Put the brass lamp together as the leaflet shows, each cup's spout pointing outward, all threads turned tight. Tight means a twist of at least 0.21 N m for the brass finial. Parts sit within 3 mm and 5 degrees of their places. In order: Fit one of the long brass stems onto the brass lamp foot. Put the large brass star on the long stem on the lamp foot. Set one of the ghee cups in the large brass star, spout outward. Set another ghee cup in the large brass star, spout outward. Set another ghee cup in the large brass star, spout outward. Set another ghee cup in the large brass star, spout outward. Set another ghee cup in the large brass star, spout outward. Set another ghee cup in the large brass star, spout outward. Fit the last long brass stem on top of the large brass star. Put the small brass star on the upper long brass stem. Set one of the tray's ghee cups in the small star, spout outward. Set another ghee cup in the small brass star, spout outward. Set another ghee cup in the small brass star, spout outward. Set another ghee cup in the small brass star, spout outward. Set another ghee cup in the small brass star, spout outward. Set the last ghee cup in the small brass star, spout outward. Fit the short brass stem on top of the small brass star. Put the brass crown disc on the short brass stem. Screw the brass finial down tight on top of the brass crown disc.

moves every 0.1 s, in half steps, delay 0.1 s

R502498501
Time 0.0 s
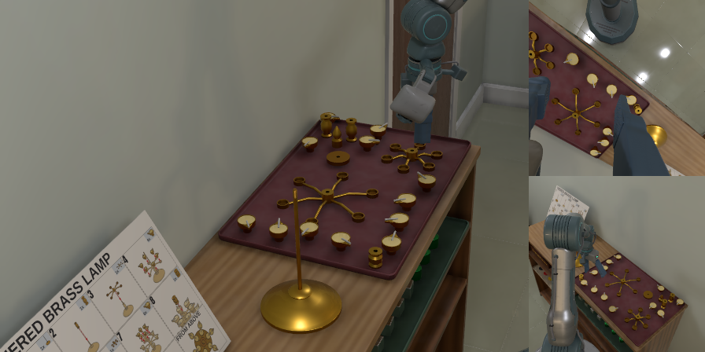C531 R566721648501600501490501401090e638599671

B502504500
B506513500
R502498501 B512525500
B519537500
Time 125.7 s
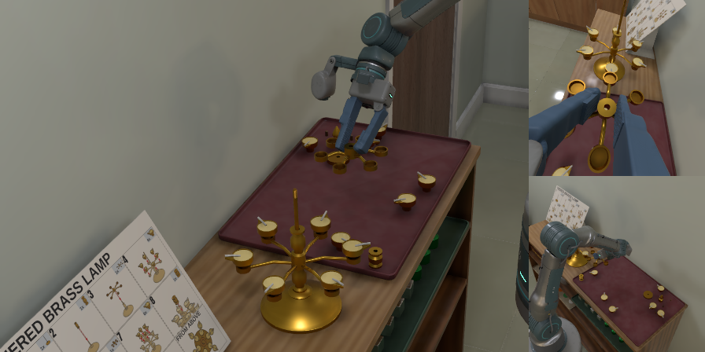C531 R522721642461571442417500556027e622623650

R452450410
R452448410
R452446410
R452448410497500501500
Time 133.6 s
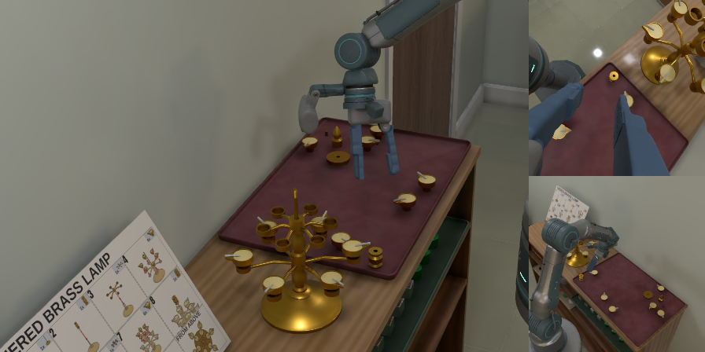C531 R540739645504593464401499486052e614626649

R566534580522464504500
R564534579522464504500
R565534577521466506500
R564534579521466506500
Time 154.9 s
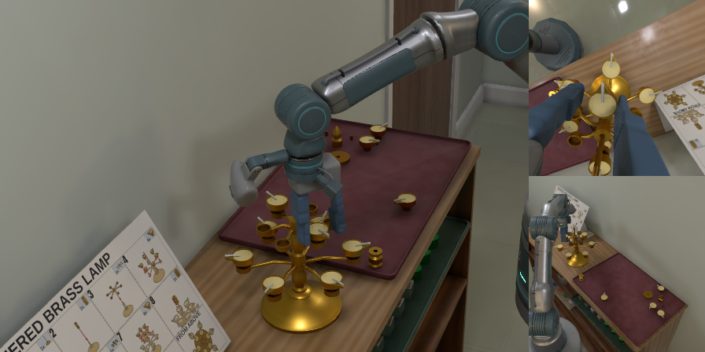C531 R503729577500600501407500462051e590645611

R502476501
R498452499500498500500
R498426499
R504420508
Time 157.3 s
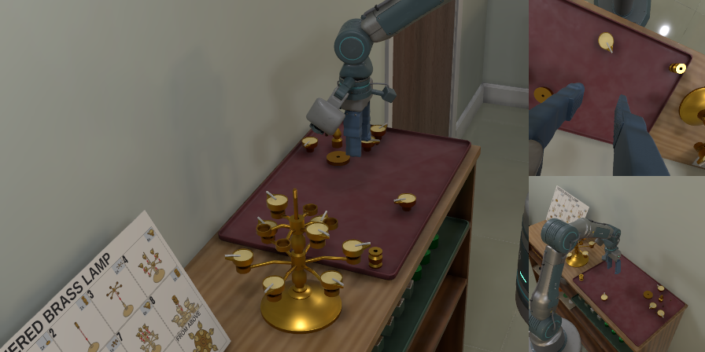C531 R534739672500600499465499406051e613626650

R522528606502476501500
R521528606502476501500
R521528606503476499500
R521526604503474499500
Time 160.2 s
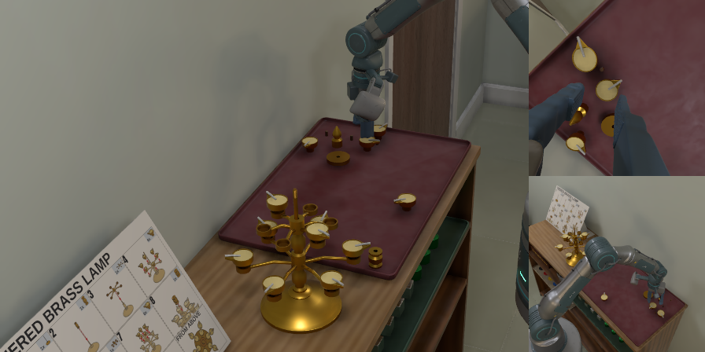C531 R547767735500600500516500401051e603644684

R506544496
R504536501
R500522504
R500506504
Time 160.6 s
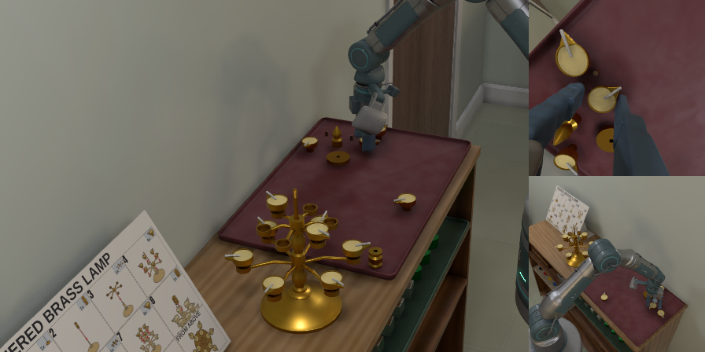C531 R547774735500600500516500401051e601647687

hold
hold
R501498498500500500460
R501498498500500500460
R501498498500500500460
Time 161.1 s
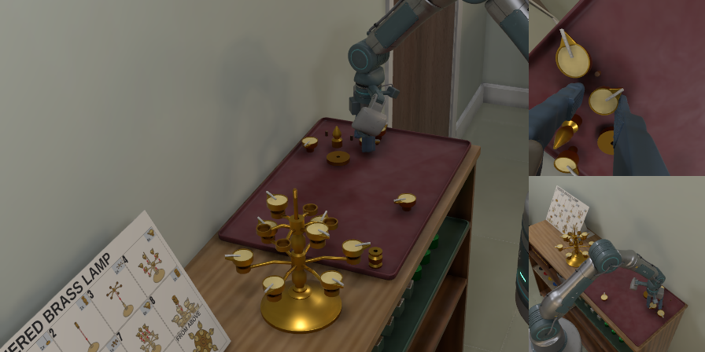C531 R547775736499600500516500401040e601648687

R503498499500500500460
hold
hold
R501470492
R499442480
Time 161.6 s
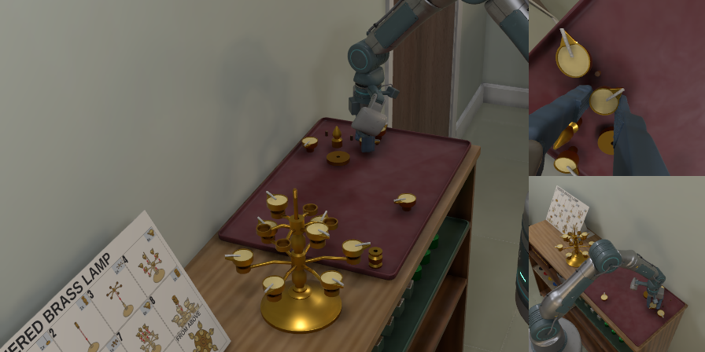C531 R547775736500600500516500401039e601647687

R493424455500496500500
R489428427500492500500
R484438406500490500500
R482448399500490500500
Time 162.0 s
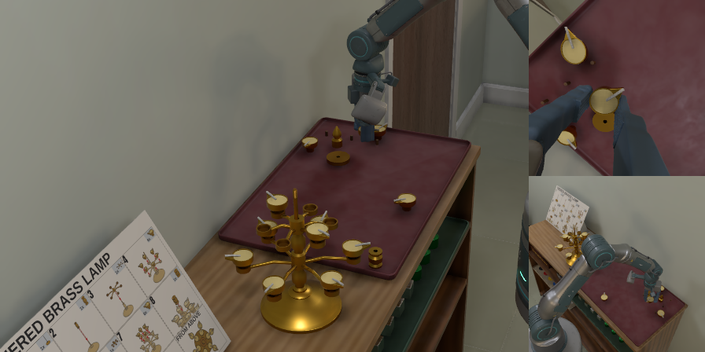C531 R545761725499600500520501402039e606638676

R481458395498490499500
R482464393498490499500
R482468393498490499500
R480468392498490499500
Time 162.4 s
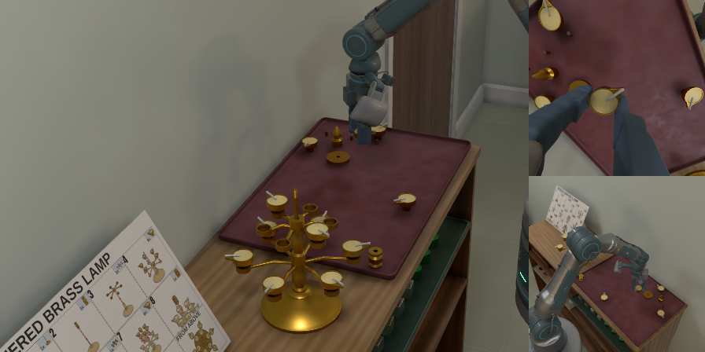C531 R540752702500600501528501404039e608632664

R481470391498490499500
R481470391497490501500
R483470391497490501500
R481468391499488502500
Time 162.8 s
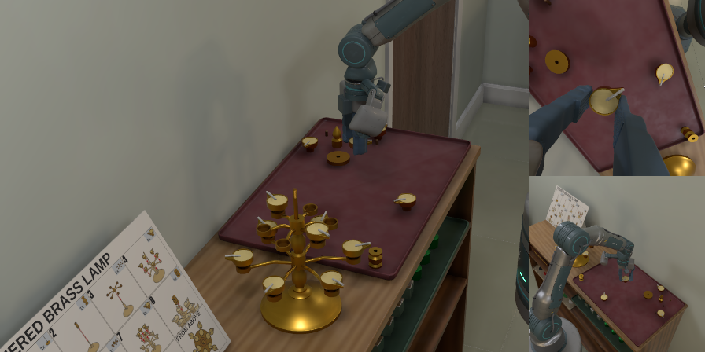C531 R537747682500600500534500406039e611628653

R481470391500488500500
R481470391498490499500
R480470392498490499500
R480470392497490501500
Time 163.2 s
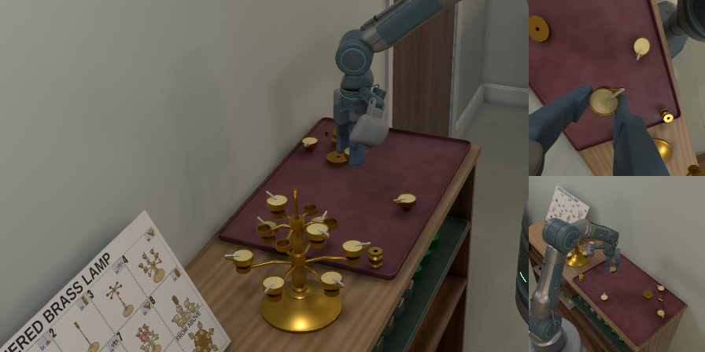C531 R532741658500600501542501409039e612626644

R480470392497490501500
R480470392497490501500
R480470392498488499500
R480470392498488499500
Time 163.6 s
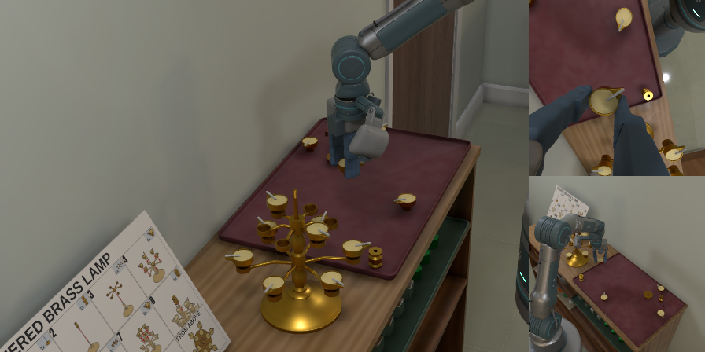C531 R528736639499600501547501412039e612626637

R482470393498490499500
R482470393497490501500
R481470395497490501500
R481470395498490499500
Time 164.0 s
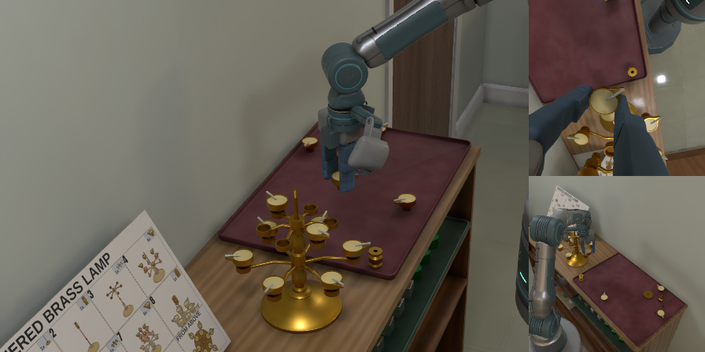C531 R523730617500600501554501416039e609628629

R481470395498490499500
R481470395498488499500
R483470398499488502500
R484474405499490502500
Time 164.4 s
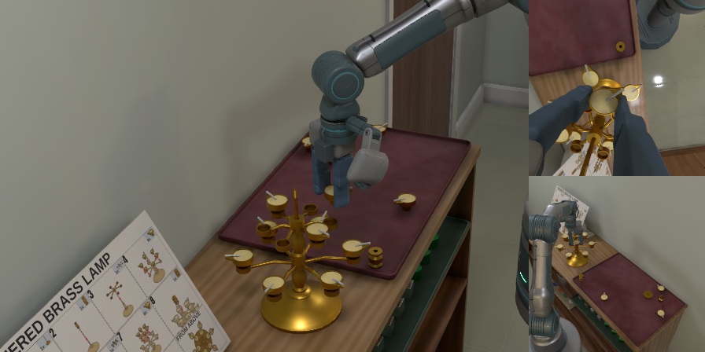C531 R519724595500600501560500420039e605631621

R489478426497494501500
R493484449498496499500
R496490475
hold
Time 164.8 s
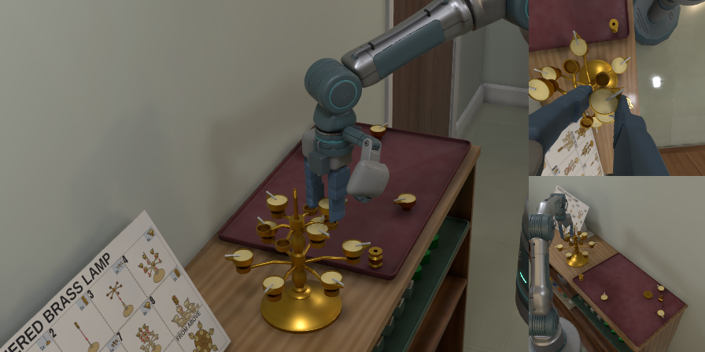C531 R516721580500600501564500423039e602634615

hold
R503496503
hold
hold
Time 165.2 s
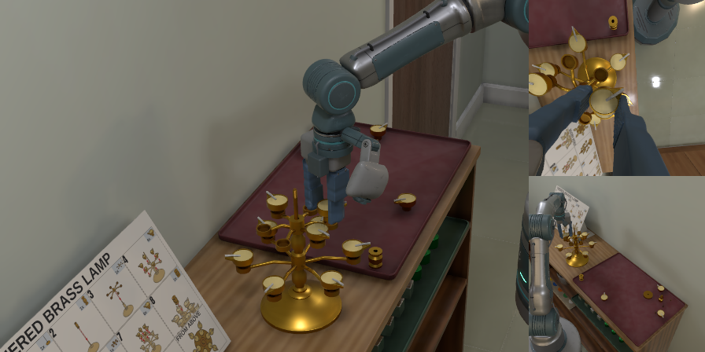C531 R516720580500600500564500423039e602634615

R503496503
R504496506
hold
hold
hold
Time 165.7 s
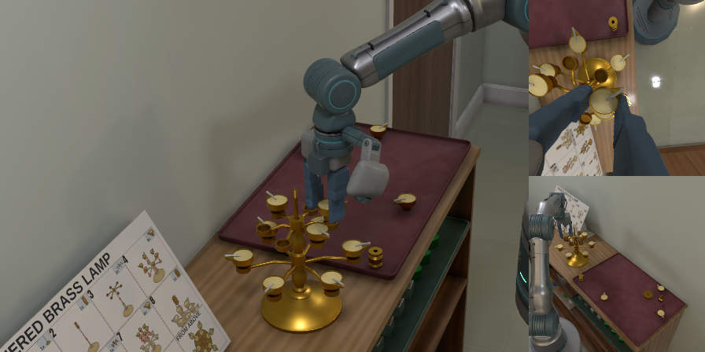C531 R516720580500600500564500423039e602634616

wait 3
R505508521499498502500
R506520536
R506524541497498501500
R505520532497498501500
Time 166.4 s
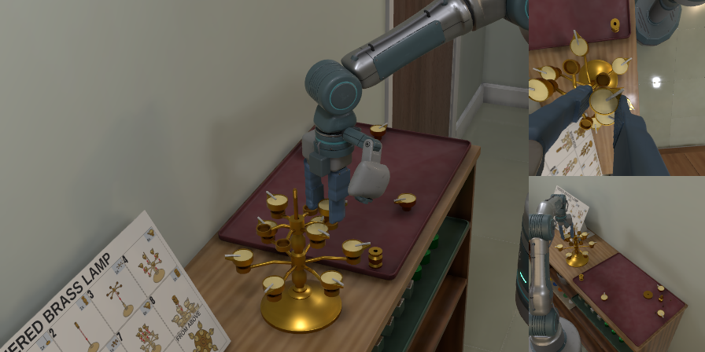C531 R517723585499600500564500424039e603633618

R503518520
R503516510
R503516503
R504514501
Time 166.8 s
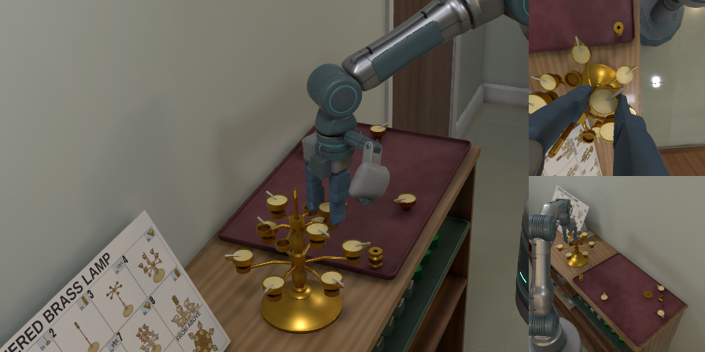C531 R517728588499600499565500424039e603633619

R503508503
hold
hold
R502500501500500500512
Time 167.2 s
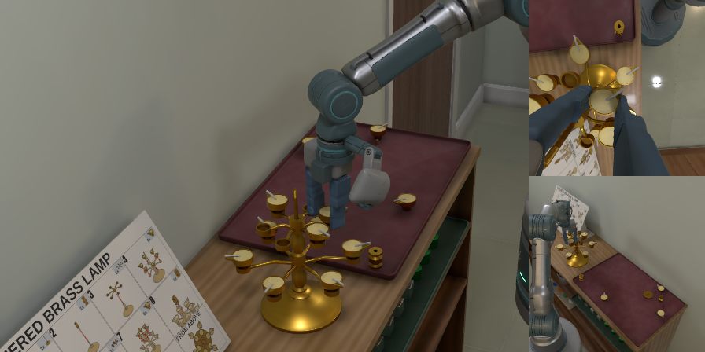C531 R517729588499600499565500424039e603633619

hold
hold
hold
hold
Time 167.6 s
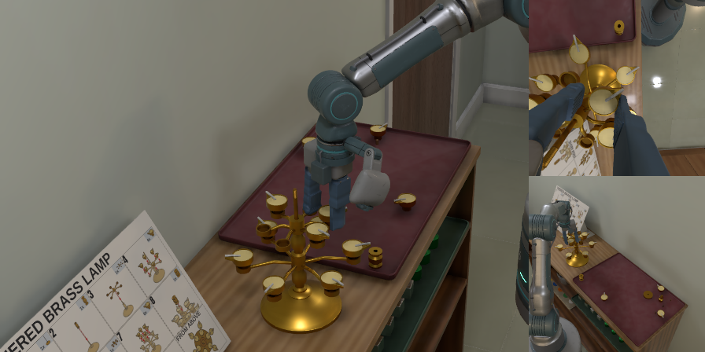C531 R517730588499600499565500424051e602633619

R503496503
hold
hold
hold
R504478500
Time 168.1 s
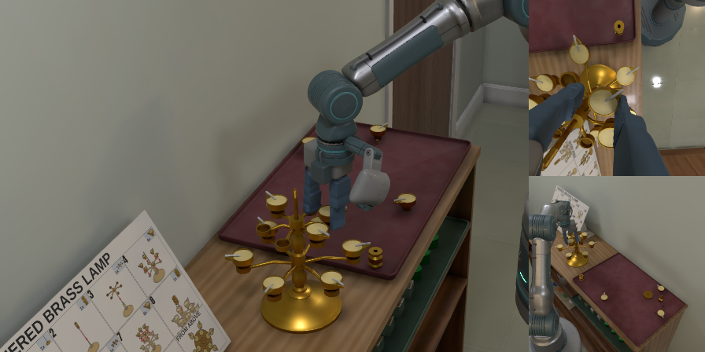C531 R517730588499600499565500424051e602633619

R511460500
R536462513500498500500
R562482534
R575508556500498500500
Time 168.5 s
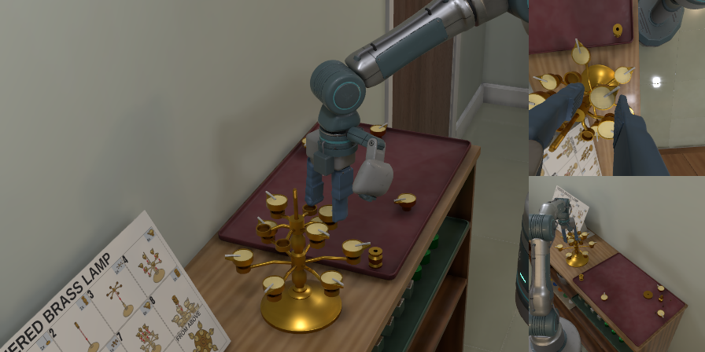C531 R521724589499600499566500425051e609629621

R577526567500496500500
R569536579501496498500
R562538585501496498500
R556538591501496498500
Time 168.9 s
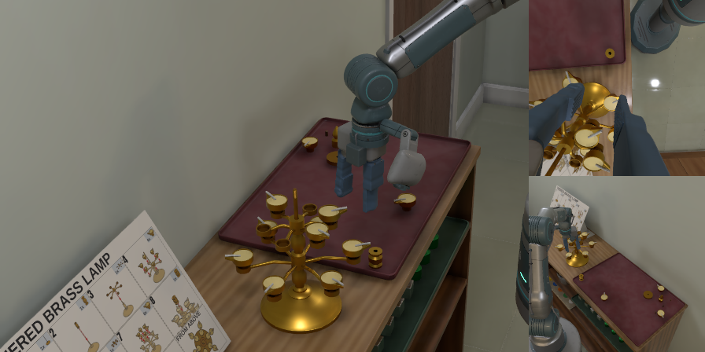C531 R536730603499600499568500426051e620623628

R553536592
R550536595502496501500
R547538597502496501500
R546538596503496499500
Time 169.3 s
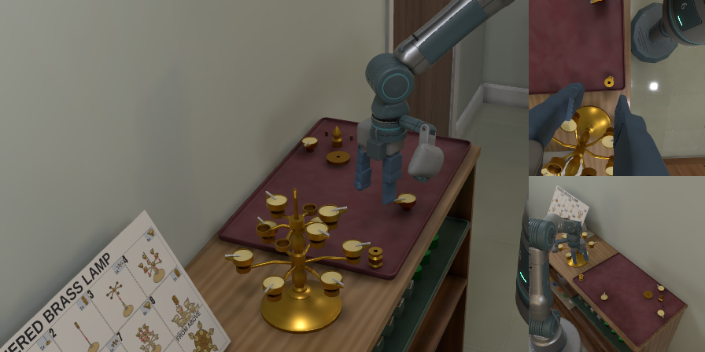C531 R547738622499600499570500429051e626621634

R544538595503496499500
R543538597503496499500
R543538597503496499500
R543542597
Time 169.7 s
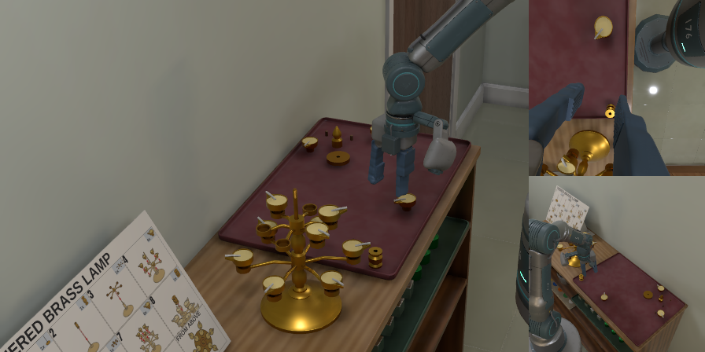C531 R556747642500600499572499431051e628620640

R542544594503498499500
R539548589503496499500
R537550580
R528548557
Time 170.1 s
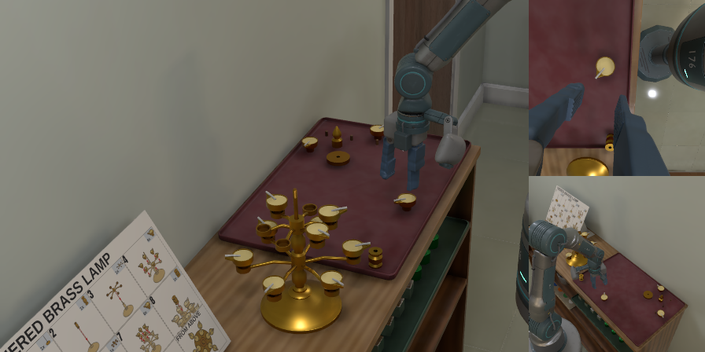C531 R564756660500600498574499433051e625621646

R517538534
R506520513504498501500
R503506503
R503498499502500501500
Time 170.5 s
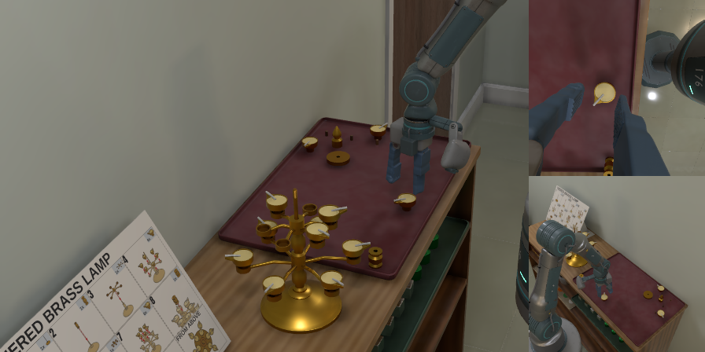C531 R567763666500600500575500433051e622623649

hold
R500498500
hold
hold
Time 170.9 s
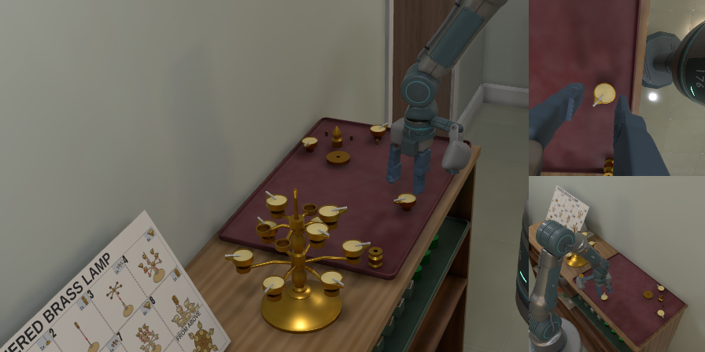C531 R567763667500600500574500433051e621623649

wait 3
R501498496
hold
R501498498
hold
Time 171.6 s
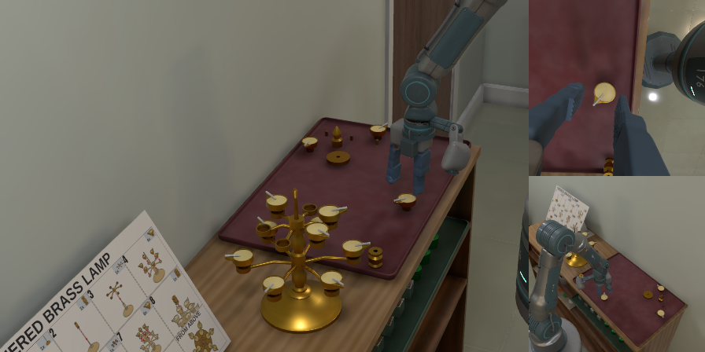C531 R567763666500600500574500433051e621623649

hold
R503514499500502500500
R503530499500504500500
R503544499
R502544501
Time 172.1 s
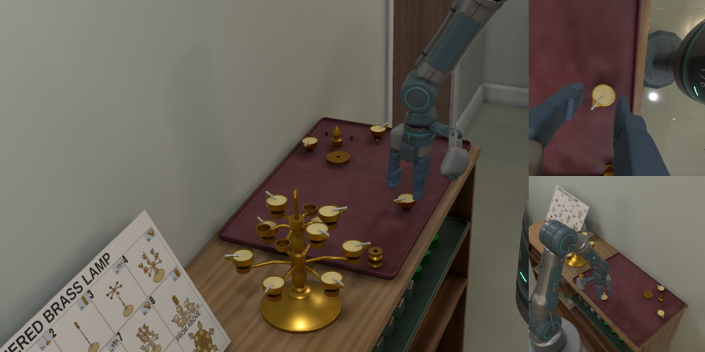C531 R567769666500600500573500432051e616625650

R499536502
R497522503
R497508503
hold
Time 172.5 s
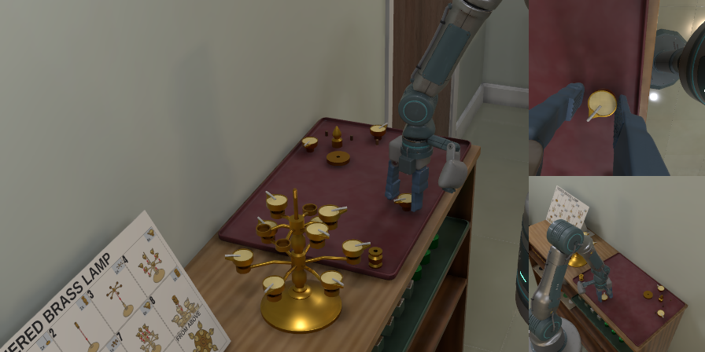C531 R566775667500600500573500432051e611627652

hold
R503498499500500500460
R503498499500500500460
R503498499500500500460
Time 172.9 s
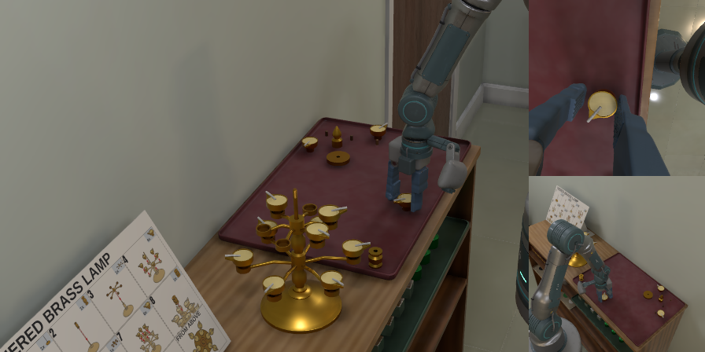C531 R566775667500600500573500432040e611627652

R503498499500500500490
R503498499500500500490
R501498498500500500490
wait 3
R502498501
hold
hold
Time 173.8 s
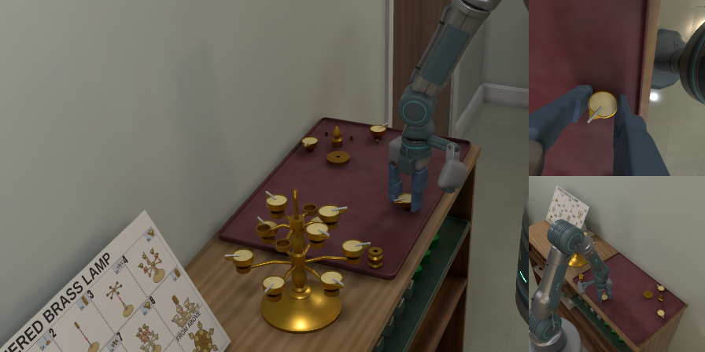C531 R566775667500600500573500432040e611628652

hold
R501468498
R498438495
R492408488502502501500
R482400480500504500500
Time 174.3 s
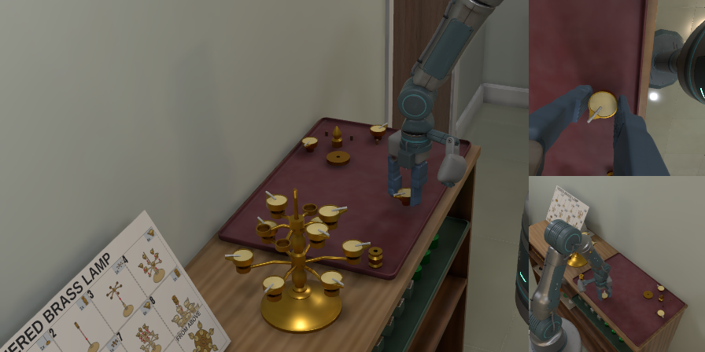C531 R566767666500600500573500432040e620623649

R464400472500506500500
R448408462500508500500
R436420453501512498500
R428432446498512499500
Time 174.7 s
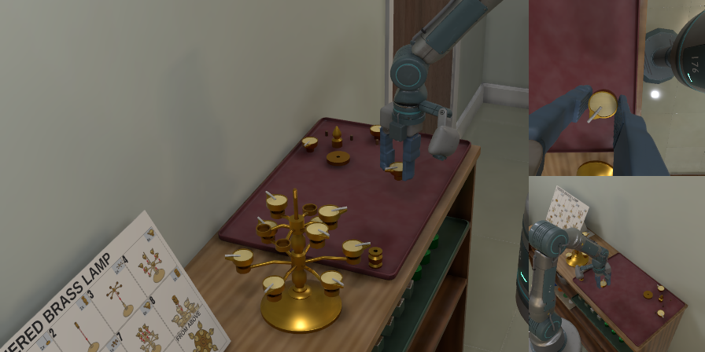C531 R557747660500600501569501428040e627620644

R422446441497514501500
R419456438497514501500
R417462435499514502500
R416466433499514502500
